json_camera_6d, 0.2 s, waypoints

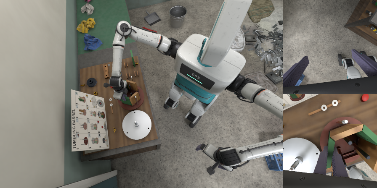R -124 30 1092, 10 40 91, 31 -88 35, 13. L 376 353 818, 9 40 91, -76 -57 32, 128. Base. Camera 1163, -10 -40 -91
{"right": {"position": [-0.124, 0.030, 1.092], "rotation": [-0.945, -0.249, 0.213, 0.312, -0.883, 0.350], "gripper": 0.013}, "left": {"position": [0.376, 0.353, 0.818], "rotation": [-0.646, 0.723, -0.247, -0.758, -0.566, 0.324], "gripper": 0.128}, "base": [0.000, 0.000, 0.000]}

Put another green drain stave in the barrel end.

{"right": {"position": [-0.123, 0.031, 1.097], "rotation": [-0.946, -0.253, 0.205, 0.312, -0.883, 0.352], "gripper": 0.000}, "left": {"position": [0.377, 0.353, 0.818], "rotation": [-0.646, 0.723, -0.246, -0.757, -0.566, 0.325], "gripper": 0.128}, "base": [0.000, 0.000, 0.000]}
